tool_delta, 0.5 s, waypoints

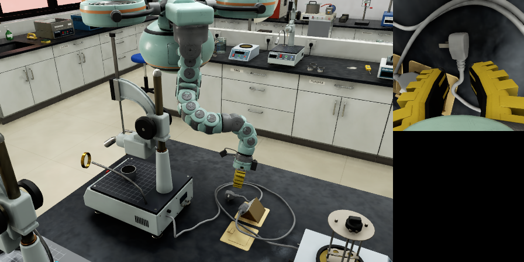R 158 806 1102, -22 94 -26, 11 29 95, 26. Camera 879, 0 46 89, 100 1 0

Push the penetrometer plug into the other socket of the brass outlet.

R477501541499503510498
